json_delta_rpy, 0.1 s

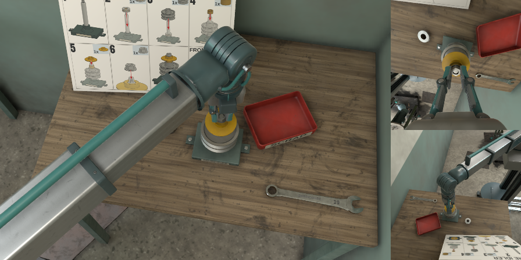R 536 635 173, 0 0 -100, 97 26 0, 18. Base. Camera 548 203 1008, -7 42 -91, 99 17 0

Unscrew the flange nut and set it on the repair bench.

{"arm": {"position": {"x": -0.1, "y": 0.0, "z": 0.3}, "rotation": {"roll": 0.0, "pitch": 0.0, "yaw": 12.0}, "grip": 0.14}}
